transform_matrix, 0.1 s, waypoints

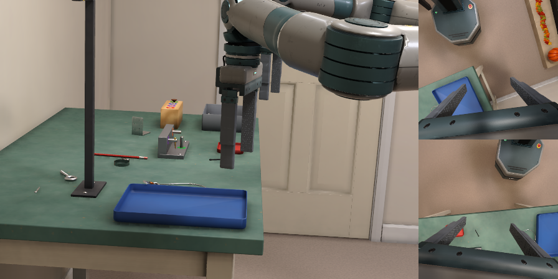R 672 -291 219, 0 0 -100, 0 100 0, 128. L 596 309 192, 0 0 -100, 0 100 0, 128. Base. Camera 280 1528 502, 29 -93 -22, -95 -30 4
right matrix: -1.000 0.000 -0.001 0.672 0.000 1.000 0.000 -0.291 0.001 0.000 -1.000 0.219; gripper: 0.128
left matrix: -1.000 0.000 -0.002 0.596 0.000 1.000 0.000 0.309 0.002 0.000 -1.000 0.192; gripper: 0.128
base: 0.000 0.000 0.000

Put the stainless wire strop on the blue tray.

stay
